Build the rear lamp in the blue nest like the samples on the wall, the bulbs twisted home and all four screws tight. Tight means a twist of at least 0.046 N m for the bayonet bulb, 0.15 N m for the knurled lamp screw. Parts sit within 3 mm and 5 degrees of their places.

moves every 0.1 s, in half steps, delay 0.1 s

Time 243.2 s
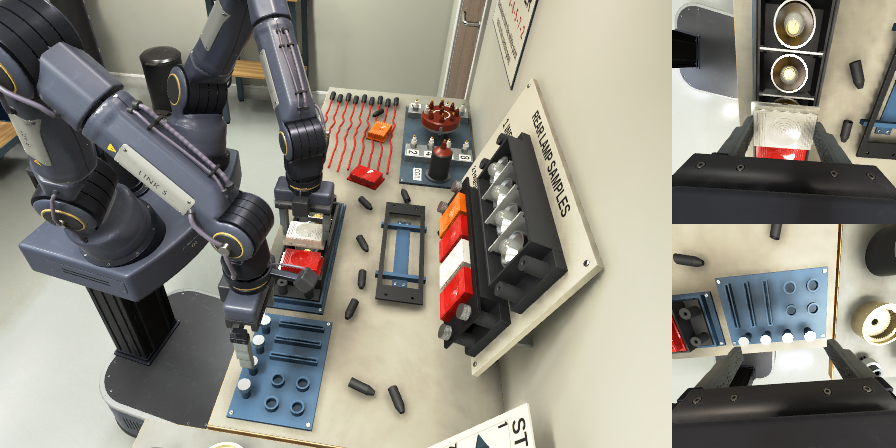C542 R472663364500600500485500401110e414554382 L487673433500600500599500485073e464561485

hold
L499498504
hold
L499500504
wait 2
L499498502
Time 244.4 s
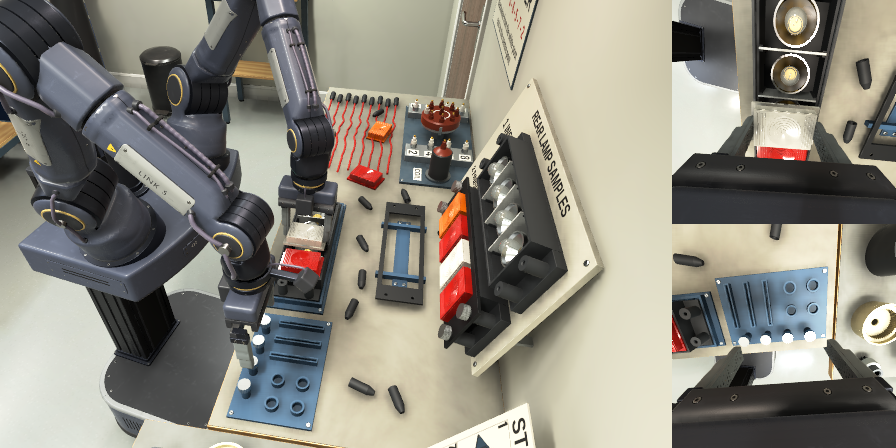C542 R472663364500600500485500401110e414554382 L487675433494600493599505485073e467562489

L499510502
L497510501
L499510502
L502506504
L504502505
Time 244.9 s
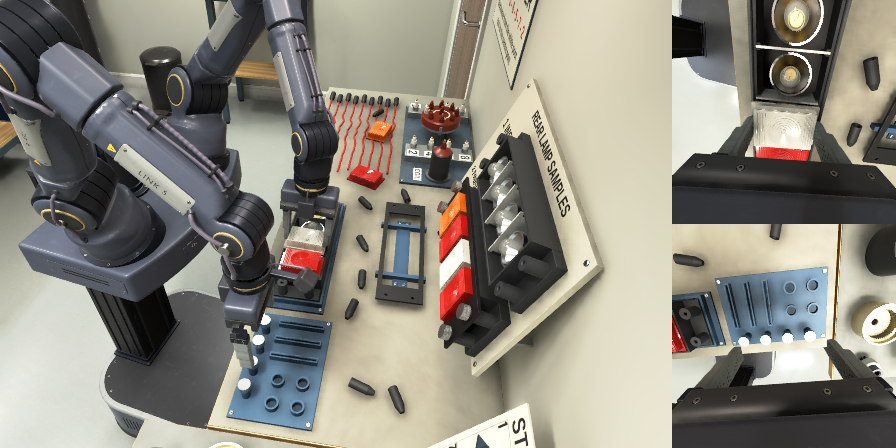C542 R472663364500600500485500401110e414554382 L488678433492599491599507485073e470564489

L502502504505500496500
L499504502510500492500
L497506501511498491500
L497506501512500489500
L497504501
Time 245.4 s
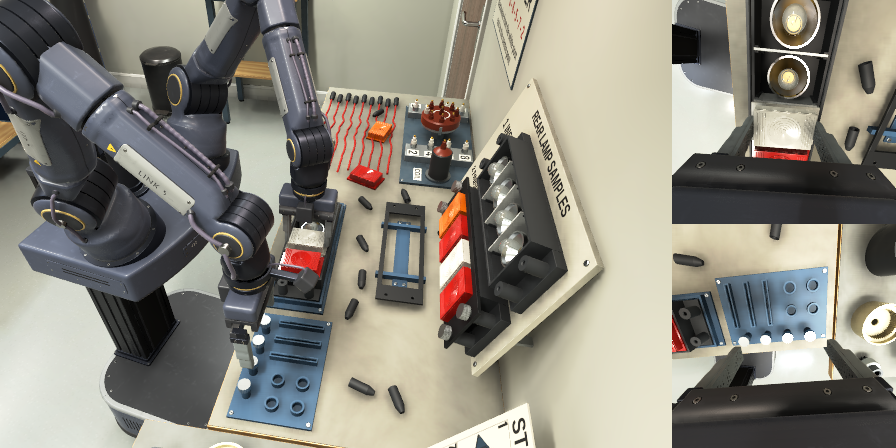C542 R472663364500600500485500401110e414554382 L488679434498600498599502486073e468564485

L499500502502500497500
hold
hold
L497498501500500500510
L497498501500500500509
hold
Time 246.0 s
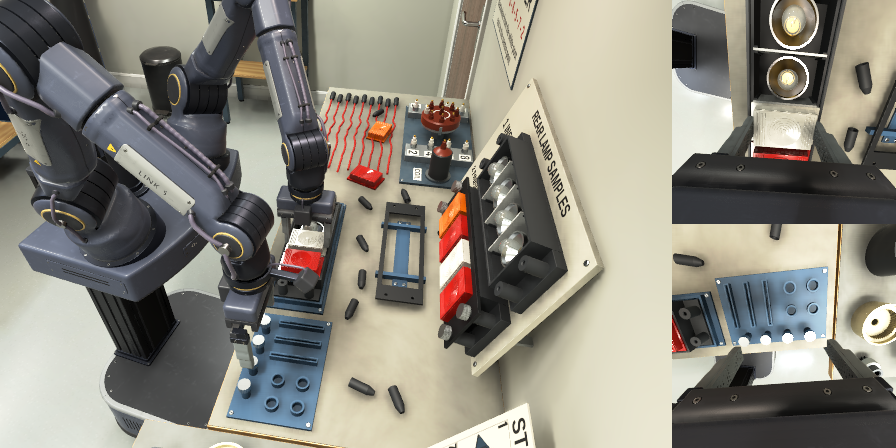C542 R472663364500600500485500401110e414554382 L488680433500600500599500486073e466563482

L499500502
L499498502
L499480502
L499458504500500500509
L510450528498504499500
